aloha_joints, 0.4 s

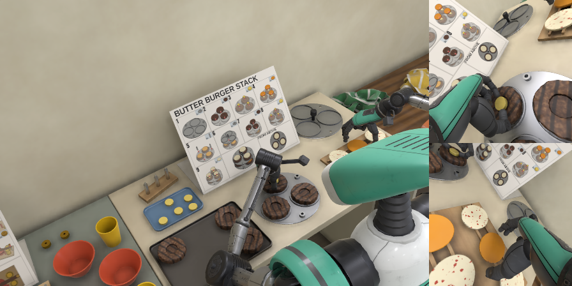R joints 100 82 -93 98 103 -52 -23, 528 -373 46, 0 -1 -100, 82 57 -1, 80, tips 15 -1 124, 24 94 126, 6 94 125, -10 40 66, -22 39 60. L joints 58 16 -49 99 34 -83 24, 549 -29 21, 0 0 -100, -86 51 0, 17, tips 18 -25 106, 17 -68 108, 6 -45 62, -10 -43 56, -22 -42 51. Torso joints 206. Base. Camera -290 501 1038, 71 -29 -64, -46 -88 -11
[1.018, 0.280, -0.847, 1.725, 0.592, -1.454, 0.424, 0.17, 0.018, -0.025, 0.106, 0.017, -0.068, 0.108, 0.006, -0.045, 0.062, -0.010, -0.043, 0.056, -0.022, -0.042, 0.051, 1.746, 1.434, -1.626, 1.718, 1.795, -0.916, -0.407, 0.83, 0.015, -0.001, 0.124, 0.024, 0.094, 0.126, 0.006, 0.094, 0.125, -0.010, 0.040, 0.066, -0.022, 0.039, 0.060, 0.206, 0.000, 0.000, 0.000]

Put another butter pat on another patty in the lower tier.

[1.040, 0.309, -0.806, 1.747, 0.652, -1.484, 0.378, 0.23, 0.017, -0.021, 0.106, 0.016, -0.073, 0.108, 0.006, -0.043, 0.071, -0.010, -0.041, 0.061, -0.021, -0.040, 0.056, 1.747, 1.433, -1.625, 1.719, 1.794, -0.916, -0.405, 0.83, 0.015, 0.000, 0.124, 0.023, 0.095, 0.126, 0.006, 0.094, 0.125, -0.010, 0.041, 0.066, -0.021, 0.039, 0.060, 0.206, 0.000, 0.000, 0.000]
